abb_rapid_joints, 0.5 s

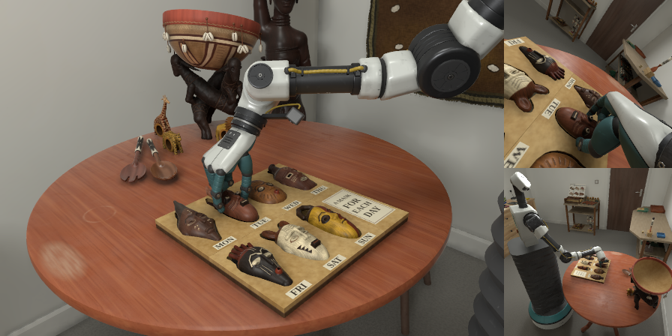R joints 23 20 67 48 -65 -53, 524 -324 36, 1 2 -100, 78 62 2, 27, tips 15 17 124, 14 72 125, 6 45 63, -10 43 56, -22 42 51. Torso joints 422. Base. Camera 526 381 436, -6 -90 -42, -100 8 -4
MoveAbsJ [22.6,20.4,66.6,48.4,-65.1,-52.8], vmax, fine, tool0;
g_MoveTo 26.7;
Set_thumb [15.0,16.7,124.4];
Set_index [14.3,72.2,125.3];
Set_middle [6.3,44.7,62.9];
Set_ring [-10.1,43.1,55.9];
Set_little [-21.8,41.6,50.7];
Set_torso [421.6];
Set_base [0.0,0.0,0.0];

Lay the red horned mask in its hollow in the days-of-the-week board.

MoveAbsJ [22.0,20.9,69.4,48.2,-66.5,-51.0], vmax, fine, tool0;
g_MoveTo 35.7;
Set_thumb [14.6,11.5,124.3];
Set_index [14.5,80.3,124.9];
Set_middle [6.3,44.2,67.4];
Set_ring [-10.1,42.6,58.9];
Set_little [-21.4,39.6,52.7];
Set_base [0.1,0.0,0.0];
